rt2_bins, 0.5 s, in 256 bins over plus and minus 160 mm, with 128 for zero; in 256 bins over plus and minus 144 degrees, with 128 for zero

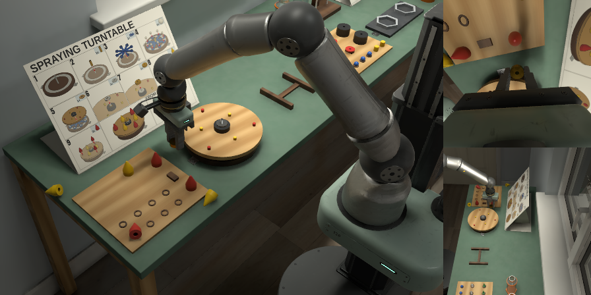R 240 -473 54, 0 0 -100, -12 -99 0, 28. Camera 882 282 978, -53 -49 -69, -68 73 1

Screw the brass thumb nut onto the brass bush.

0 78 147 181 128 128 163 196
